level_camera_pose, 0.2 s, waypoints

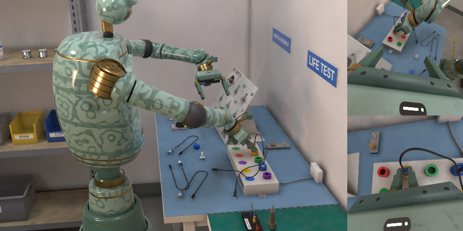R 295 821 1747, 64 76 15, 24 0 -97, 15. L 157 649 1952, 25 63 -73, -95 0 -33, 110. Base. Camera 898, -2 35 93, 100 4 0
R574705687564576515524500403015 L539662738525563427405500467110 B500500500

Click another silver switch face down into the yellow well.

R574708687555583513524500403000 L540662738525563427405500467110
